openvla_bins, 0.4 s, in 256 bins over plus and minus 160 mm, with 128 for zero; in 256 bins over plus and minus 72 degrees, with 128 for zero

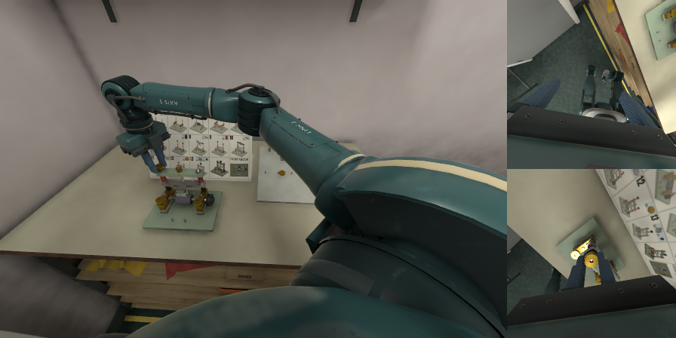R -288 -10 510, 0 77 64, 44 -58 69, 23. L -316 123 104, 0 77 64, 74 -43 51, 110. Base. Head -42 40. Camera 1325, 0 -77 -64

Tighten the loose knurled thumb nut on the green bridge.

128 128 128 128 197 185 0 128 128 128 128 128 128 255 128 128 128 128 128
